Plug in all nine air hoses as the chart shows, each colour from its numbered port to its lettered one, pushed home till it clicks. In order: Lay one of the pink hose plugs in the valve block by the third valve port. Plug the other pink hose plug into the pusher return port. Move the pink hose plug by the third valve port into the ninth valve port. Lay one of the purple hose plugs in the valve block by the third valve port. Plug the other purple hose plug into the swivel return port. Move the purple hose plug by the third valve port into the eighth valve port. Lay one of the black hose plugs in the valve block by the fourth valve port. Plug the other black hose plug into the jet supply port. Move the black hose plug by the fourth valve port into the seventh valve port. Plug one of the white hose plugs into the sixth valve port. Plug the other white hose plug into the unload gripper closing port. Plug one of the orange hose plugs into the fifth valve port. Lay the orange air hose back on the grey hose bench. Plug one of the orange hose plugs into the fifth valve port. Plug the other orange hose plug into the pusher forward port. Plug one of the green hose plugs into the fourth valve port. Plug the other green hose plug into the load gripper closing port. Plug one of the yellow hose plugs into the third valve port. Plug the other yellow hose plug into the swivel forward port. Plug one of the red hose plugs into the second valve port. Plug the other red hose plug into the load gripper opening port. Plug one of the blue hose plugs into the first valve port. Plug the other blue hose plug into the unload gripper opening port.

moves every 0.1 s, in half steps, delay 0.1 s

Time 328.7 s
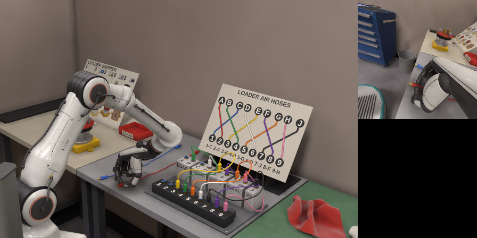C522 R450720631473593475432500573000t525553654i526579656m510562592r486558583l470558575e432604565

R453412545500508486500m500502498r499502498l500501498
R439410555502512482500
R431410563504514478500
R431418563504514478500m500501499r500502499
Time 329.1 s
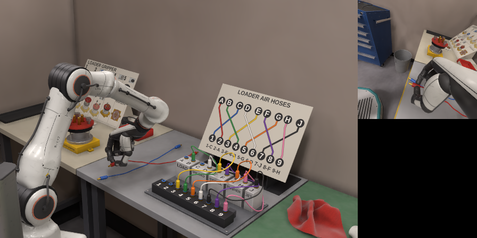C522 R439701642482596476438508578000t525553654i526579656m509564590r486560580l469559572e418596558

R431420565504514478500
R433428563504516476500
R433432561504516476500
R433434561504516476500
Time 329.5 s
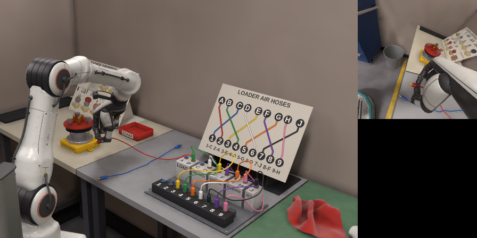C522 R425685657497598478450517585000t525553654i526579656m509564589r486561580l469559572e407592553

R435436561506516474500
R433436561506516472500
R435436561504516472500
R437432561504518472500
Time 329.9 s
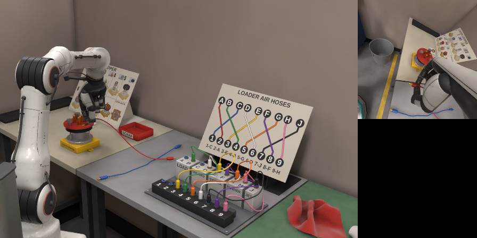C522 R412671670514597479465525590000t525553654i526579656m509564589r486561580l469559572e401592555

R455436545506518470500
R498450502506520468500
R540474461504520468500
R565504435504520466500
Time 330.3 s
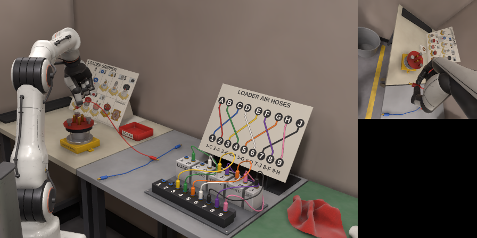C522 R407659676533592478486528595000t525553654i526579656m509564589r486561580l469559572e397592555

R577528423502520466500
R581542417500520466500
R581544417500520466500
R579544419500520466500
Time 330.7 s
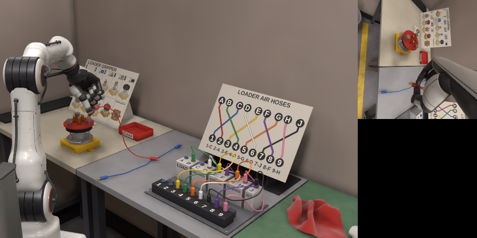C522 R424664660550582473508526596000t525553654i526579656m509564589r486561580l469559572e397589541

R581546417500520464500
R581546419500520466500
R583548421500520466500
R585550421500520468500
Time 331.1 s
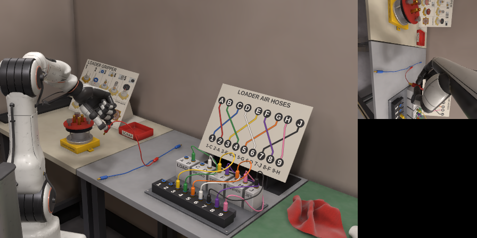C522 R442673642564569466528520594000t525553654i526579656m509564589r486561580l469559572e397588534

R589552419500520468500
R593552419498518470500
R595552423498518472500
R599552425500516472500
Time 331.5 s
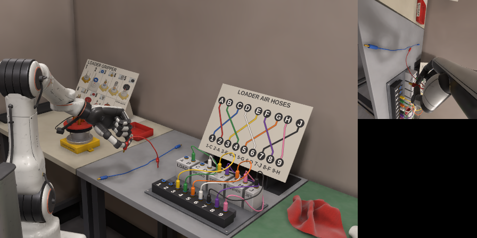C522 R462682626572555457545511589000t525553654i526579656m509564589r486561580l469559572e398588535

R601550437500514476500
R603548451498512478500t504524487
R600544471498510482500
R590540489498506488500
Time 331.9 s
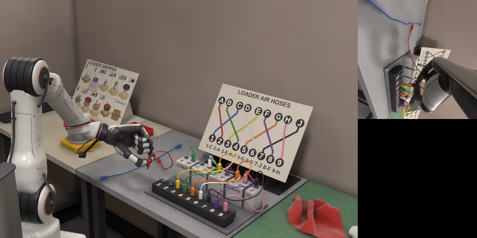C522 R484692614575543450555502583000t525553654i526579656m509564589r486561580l469559572e402590546

R572536503498504492500
R552538503
R530534500
R512518496
